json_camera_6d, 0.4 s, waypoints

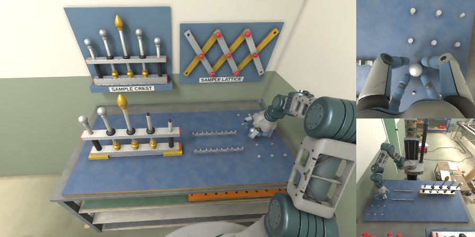R 402 63 855, -5 45 89, 79 56 -24, 46, tips 0 -32 158, 32 0 157, 0 32 158, -32 0 157. Base. Head -4 43. Camera 684, 0 -73 -68
{"arm": {"position": [0.402, 0.063, 0.855], "rotation": [0.610, -0.691, 0.388, 0.790, 0.564, -0.239], "gripper": 0.046, "thumb": [0.000, -0.032, 0.158], "index": [0.032, 0.000, 0.157], "middle": [0.000, 0.032, 0.158], "ring": [-0.032, 0.000, 0.157]}, "base": [0.000, 0.000, 0.000], "head": [-0.064, 0.749]}

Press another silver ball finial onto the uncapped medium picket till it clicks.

{"arm": {"position": [0.402, 0.063, 0.855], "rotation": [0.610, -0.690, 0.388, 0.790, 0.564, -0.239], "gripper": 0.034, "thumb": [0.000, -0.025, 0.158], "index": [0.026, 0.000, 0.157], "middle": [0.000, 0.026, 0.158], "ring": [-0.025, 0.000, 0.158]}, "base": [0.000, 0.000, 0.000], "head": [-0.065, 0.749]}
